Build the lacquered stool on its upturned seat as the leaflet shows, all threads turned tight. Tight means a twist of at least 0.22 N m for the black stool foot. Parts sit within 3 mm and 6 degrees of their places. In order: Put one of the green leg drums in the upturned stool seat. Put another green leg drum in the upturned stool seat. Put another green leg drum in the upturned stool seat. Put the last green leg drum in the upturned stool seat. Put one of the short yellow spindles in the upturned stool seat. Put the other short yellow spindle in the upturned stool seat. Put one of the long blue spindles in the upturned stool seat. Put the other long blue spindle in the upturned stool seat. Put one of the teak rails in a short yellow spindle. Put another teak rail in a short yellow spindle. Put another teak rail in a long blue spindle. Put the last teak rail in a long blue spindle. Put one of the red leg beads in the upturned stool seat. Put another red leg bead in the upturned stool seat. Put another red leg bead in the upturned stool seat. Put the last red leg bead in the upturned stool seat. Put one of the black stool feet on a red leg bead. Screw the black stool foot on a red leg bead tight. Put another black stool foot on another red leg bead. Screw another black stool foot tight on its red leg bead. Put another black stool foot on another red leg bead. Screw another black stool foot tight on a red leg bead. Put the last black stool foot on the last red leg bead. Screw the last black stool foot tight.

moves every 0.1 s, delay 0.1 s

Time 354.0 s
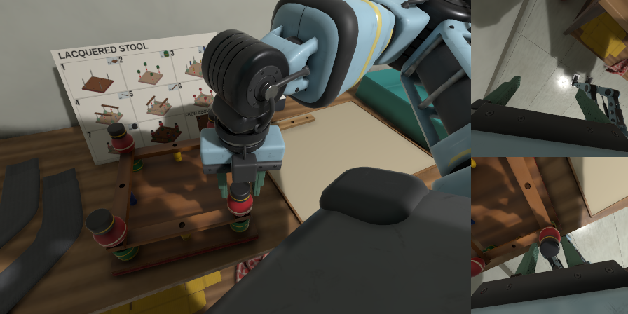C547 R502580303499600500600501506044e572526338 L365581179500600500579500562110e402558119 E461547

R500500499500496500500
R500500499500477500500
R500501500501456500500e500502501
R500500501501447501500
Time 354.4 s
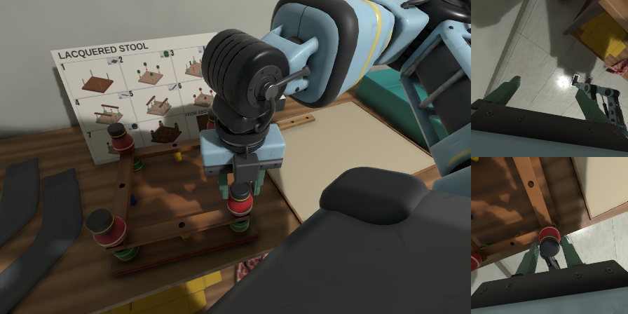C547 R502580303499600500598501520044e572527338 L365581179500600500579500562110e402558120 E461547

R500500500500445501500
R500500500500444500500e500504501
R500500500501444500500
R499500500501444500500
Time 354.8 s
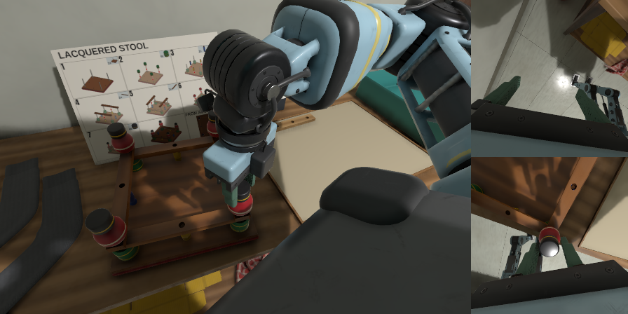C547 R502580303499600500553501585044e572528338 L365581179500600500579500562110e402558119 E461547

R500500500500444500500e500505501
R500500500500444500500
R500500500500445500500
R500500500500445500500e500505501
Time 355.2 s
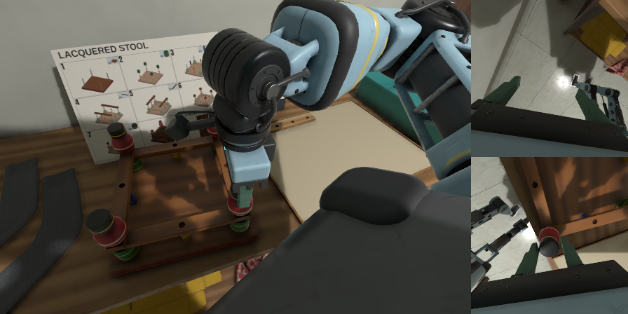C547 R502580303499600500472500596044e571530338 L365581179500600500579500562110e402558119 E461547

R500500500500445500500
R500500500501444500500e499503501
R500500500501444500500
R500500500500444500500
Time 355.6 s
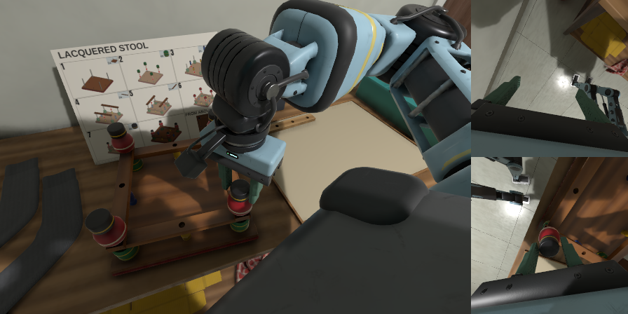C547 R502580303499600500410499545044e571532339 L365581179500600500579500562110e402558120 E461547

R500501500500444500500e499503500
R500500501500444500500
R500500500500444500500
R500500500500445500500
